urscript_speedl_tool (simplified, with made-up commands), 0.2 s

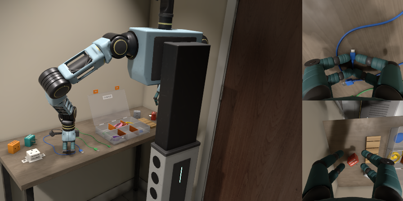R 118 568 1602, 0 100 0, -74 0 -67, 40, tips 19 -28 131, 19 28 131, -19 28 131, -19 -28 131. L -360 712 1153, 0 100 0, -25 0 97, 8, tips 19 12 109, 19 -12 109, -19 -7 109, -19 6 109. Base. Camera 1465, 3 33 95, 100 -8 0

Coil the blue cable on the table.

right: speedl(in_tool([0.000, 0.000, 0.000, 0.00, 0.00, 0.00]), a=5)
right: rq_move(164)
right: set_thumb([0.000, 0.000, 0.000])
right: set_index([0.000, 0.000, 0.000])
right: set_middle([0.000, 0.000, 0.000])
right: set_ring([0.000, 0.000, 0.000])
left: speedl(in_tool([0.000, 0.000, 0.000, 0.00, 0.00, 0.00]), a=5)
left: rq_move(235)
left: set_thumb([0.000, 0.000, 0.000])
left: set_index([0.000, 0.000, 0.000])
left: set_middle([0.000, 0.005, 0.000])
left: set_ring([0.000, -0.005, 0.001])
set_base([0.000, 0.000, 0.00])
